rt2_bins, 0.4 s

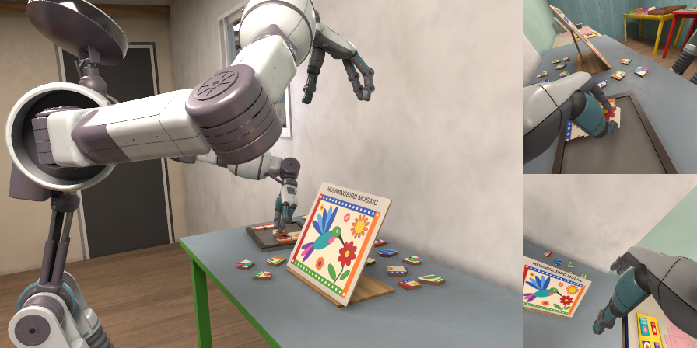R 648 -243 546, 0 0 -100, 100 0 0, 119, tips 21 -14 152, 30 130 154, 6 130 155. L 651 352 63, -38 -4 -93, -8 100 -1, 16, tips 21 -35 153, 22 -86 155, 9 -56 78. Base. Camera 221 -1223 538, 23 96 -16, 97 -24 -6

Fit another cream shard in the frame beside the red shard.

0 128 128 128 128 128 128 0 128 128 128 128 128 128 128 128 128 128 127 120 128 130 128 254 128 128 128 128 128 128 128 128 128 128 128 128
